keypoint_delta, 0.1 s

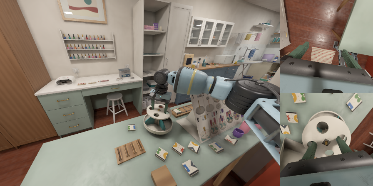R 115 340 462, 0 100 0, -89 0 46, 66. L -477 304 -53, -1 100 1, 93 0 37, 110. Base. Camera 474, 0 44 90, 100 0 0

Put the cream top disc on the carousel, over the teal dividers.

R500501500491500505509500496 L500500500 B500500500
